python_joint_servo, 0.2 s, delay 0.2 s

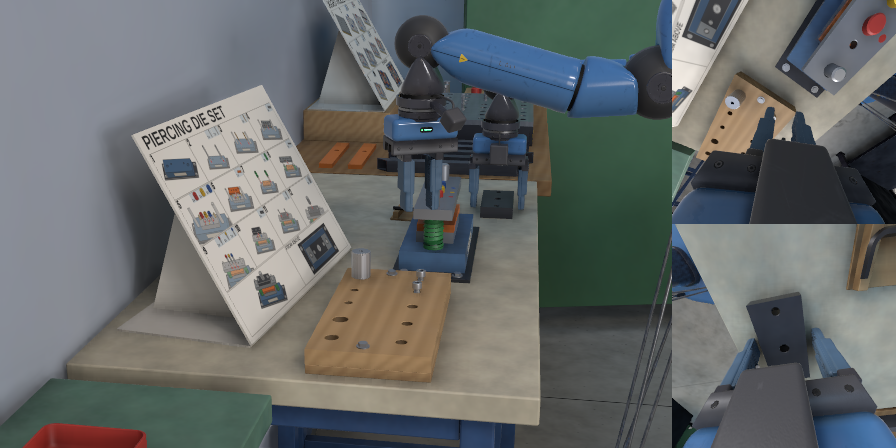R joints 11 -11 100 0 -88 -93, 357 -269 17, 0 0 -100, 99 -15 0, 76. L joints -7 15 91 0 -105 -66, 520 160 132, 0 0 -100, -96 -29 0, 28. Torso joints 835. Base. Camera 579 1573 513, 4 -96 -28, -100 -4 -1
right.servo_j([0.192, -0.198, 1.741, 0.001, -1.540, -1.616])
right.gripper.move(0.076)
left.servo_j([-0.126, 0.254, 1.584, -0.001, -1.837, -1.154])
left.gripper.move(0.028)
torso.move(0.835)
base.move(0.000, 0.000, 0.000)

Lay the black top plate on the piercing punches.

right.servo_j([0.191, -0.197, 1.741, 0.001, -1.542, -1.616])
right.gripper.move(0.034)
